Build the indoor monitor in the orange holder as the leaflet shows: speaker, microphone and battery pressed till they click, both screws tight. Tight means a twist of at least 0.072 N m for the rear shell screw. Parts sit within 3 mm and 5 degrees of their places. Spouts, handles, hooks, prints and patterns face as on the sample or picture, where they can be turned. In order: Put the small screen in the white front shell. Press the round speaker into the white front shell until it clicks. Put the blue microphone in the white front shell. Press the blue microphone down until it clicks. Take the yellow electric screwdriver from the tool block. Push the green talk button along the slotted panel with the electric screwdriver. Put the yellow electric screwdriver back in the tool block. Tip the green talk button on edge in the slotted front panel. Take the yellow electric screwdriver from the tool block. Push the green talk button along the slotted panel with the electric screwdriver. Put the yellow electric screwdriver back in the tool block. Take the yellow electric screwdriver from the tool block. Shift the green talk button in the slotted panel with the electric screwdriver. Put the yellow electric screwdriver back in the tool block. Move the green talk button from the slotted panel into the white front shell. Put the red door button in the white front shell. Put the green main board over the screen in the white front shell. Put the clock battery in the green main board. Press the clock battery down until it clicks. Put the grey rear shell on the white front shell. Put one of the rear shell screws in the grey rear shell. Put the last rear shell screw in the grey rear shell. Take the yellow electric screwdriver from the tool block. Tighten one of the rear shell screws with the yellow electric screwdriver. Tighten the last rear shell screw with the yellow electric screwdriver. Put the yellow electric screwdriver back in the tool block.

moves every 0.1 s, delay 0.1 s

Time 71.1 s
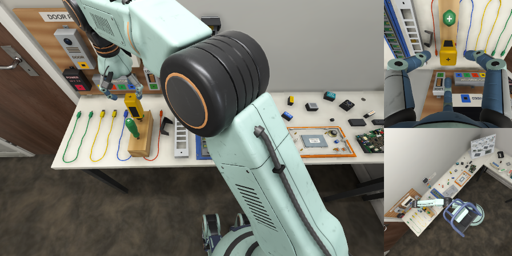C558 R445606351500600500412500548075t500454647i540523647m460523646e505537289

hold
R502500501500506501500t500498500i502501500m498501500
R504499501500512501500
R509498502501520501500
R512498503501527502500
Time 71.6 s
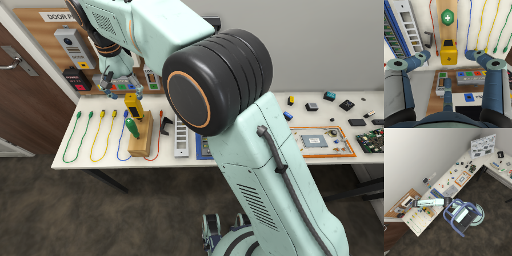C558 R447606352500600501419499559078t500453647i541523647m459523646e507535288

R513498503501531503500
R514498503501532503500
R514499503500531503500
R514500504500531503500
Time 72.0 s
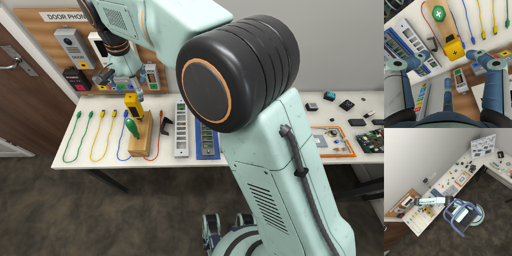C558 R452605353497600503454495589079t500452647i541523647m459524646e512530286

R515504505500532504500
R516507507500532504500
R518512509500531504500
R520518511500531505500
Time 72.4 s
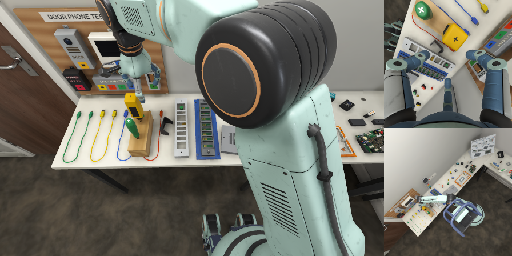C558 R459607356493600506500494600079t500452647i541523647m459524646e517527286

R523527515500531506500
R525533518500530506500
R526539520500531506500
R526541521500531507500
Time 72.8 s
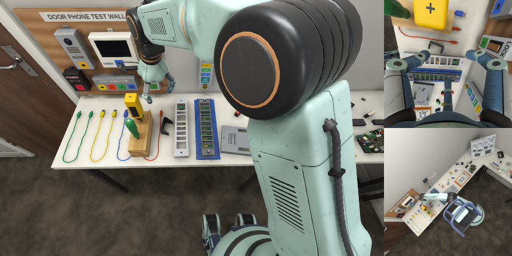C558 R469620362489599510546496589079t500452647i542523647m459524646e522527289

R527541521499530508500
R527541520499530508500
R527541520499530508500
R525539519498528508500
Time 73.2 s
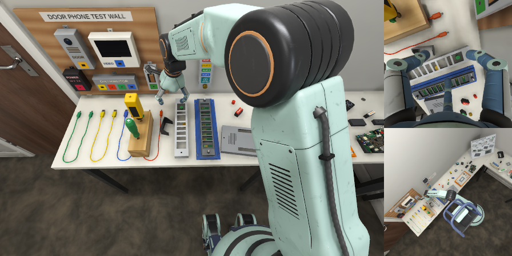C558 R481638371483597515581505559079t500452647i542523647m459524646e526533296

R520535516498522506500
R514529511499516504500
R508521506500509503500
R504515502
